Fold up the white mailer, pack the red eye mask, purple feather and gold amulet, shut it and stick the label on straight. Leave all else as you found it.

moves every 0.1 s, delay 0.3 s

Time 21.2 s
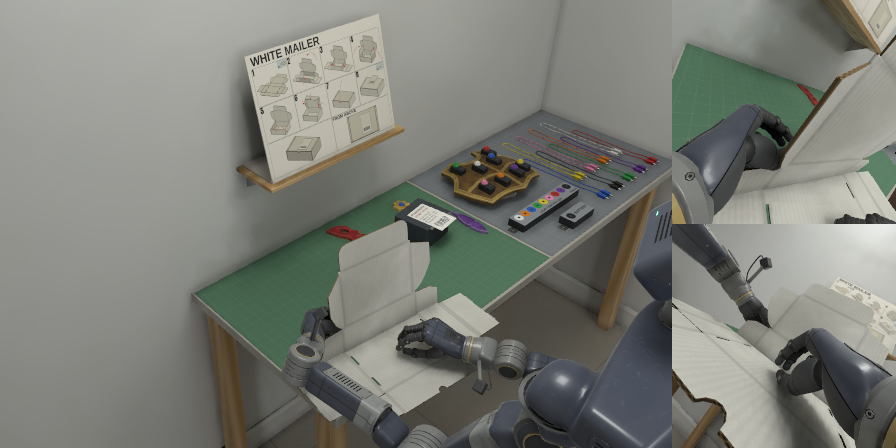C535 R537794535427562529443421522004t514541622i524560625m506560625r490540566l478539560e662799493 L502785548576541551558493419008t518464625i523441626m506440625r490460566l478461560e536779451

L515507483499507504500t498506501
Rt505467505i500499500 L509508490t497507501
Rt501492503i500496499m500498499r500500498l500500499 L506508495500502500500t495512503
Rt501502500i499493498m500495498r500500497l501500497 L504507498t493516504
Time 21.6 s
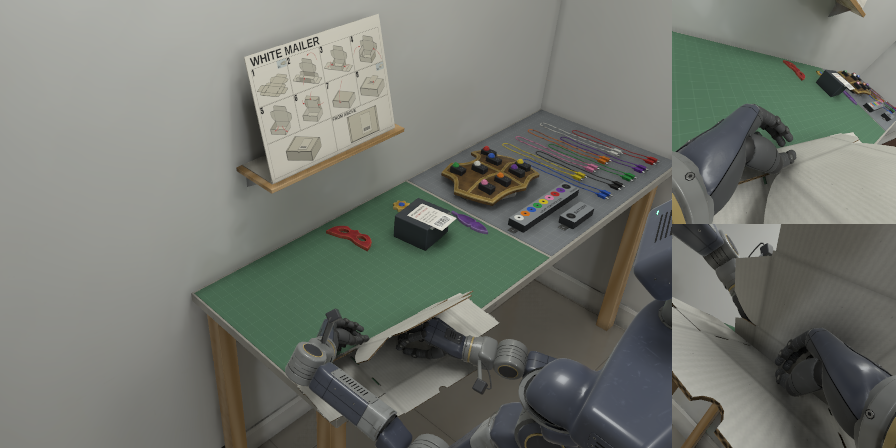C535 R537794536427561529443421523004t516541622i524560625m506559625r490540566l478539560e662799493 L511786538580549535545491411010t517466624i523441626m506441625r490460566l478461560e537782447

Rt501502500i499493498m500495498r500500497 Lt492518504
Rt501496502i499497499m500498499r500500497l501501497 Lt491519504
Rt500481506i500503500m500503501r500500502l500500502 Lt490520504
Rt500477507r500500502l500500502 Lt490521503
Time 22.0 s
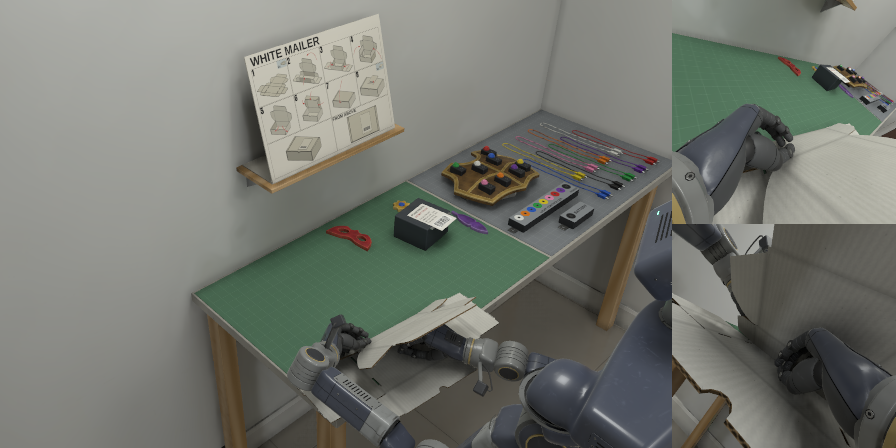C535 R537796535427562528442422523000t515549619i523557625m506557624r490540565l479539559e662799492 L513787535580550533543492410003t519459622i523441626m506441625r490460566l479461560e538783446

Rt500473508r500500502 Lt489522503l500500499
R499512501t501470508i500500501m500502501r500500501l500500501 L503505499t488523503
Rt501466508r500500501 L498502504499498498500t487523502
Rt501463508 L493497510499496497500t487524502
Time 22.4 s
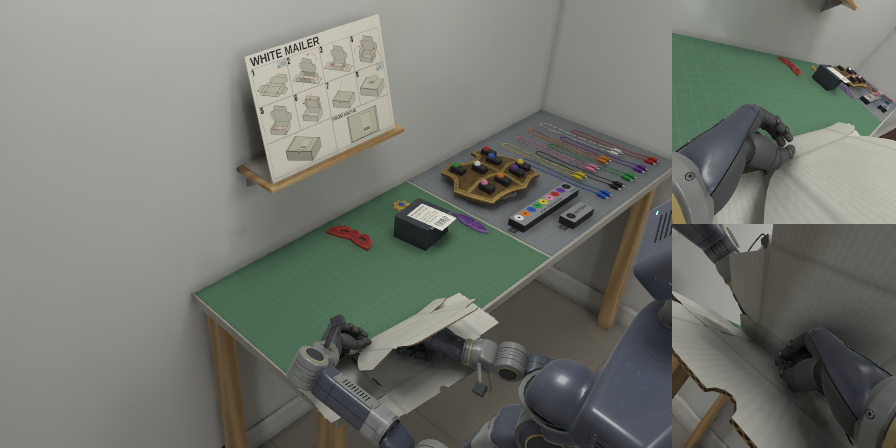C535 R537796535428563528441422523000t515551619i523559625m506558625r490540565l479539558e662799492 L513787535580550533542492410005t519460623i523441626m506441625r490460566l479461560e538783446

Rt501461507m500502500 L488497514499495496500t488521501
Rt501459506m500502500 L485499515500493496500l500500501
R499513500t501458506 L485501515502493497500t493507500
R500512500t501458505m500499500 L487502515503493498500t497499500
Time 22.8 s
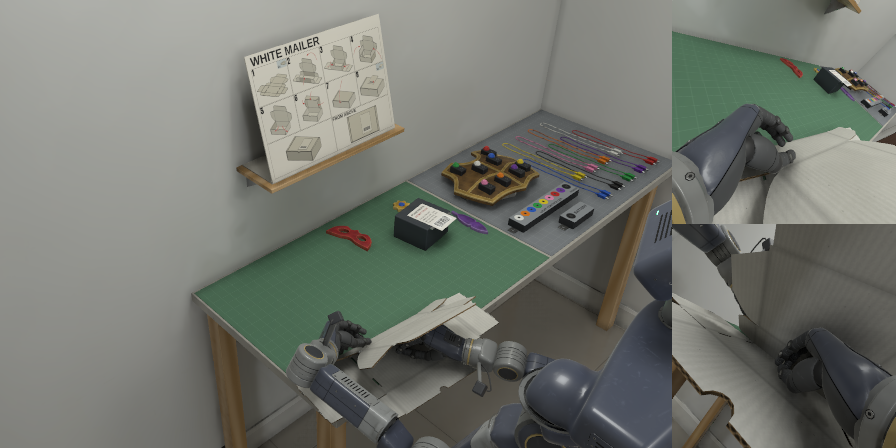C535 R537796535427562528442422523000t516548620i523560626m506559625r490540566l479539559e662799492 L511786538580548535545490411014t514470625i523441626m506441625r490460566l479461559e537782447

R500510500t501459505 L488502515505492499500t500494500
R501509500t501460504 L489502514506492500500t502492499
R502508499 L491501511506492500500t504491499
R502507499 L492500508505493500500t505492499
